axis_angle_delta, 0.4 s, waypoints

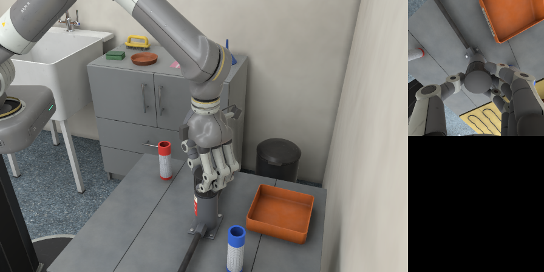R 635 -213 159, 0 -1 -100, 59 -81 0, 51, tips 0 -34 175, 30 26 176, 0 40 179, -30 24 176. Camera 632 -916 696, 0 85 -52, 100 0 0

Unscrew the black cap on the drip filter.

position: 0.1 -0.2 0.3; rotation: 0.01 0.00 1.00 50.7; gripper: 3.7; thumb: 0.0 2.3 -0.7; index: 0.0 -0.6 -0.2; middle: 0.0 -2.4 -0.5; ring: 0.0 -0.3 -0.1
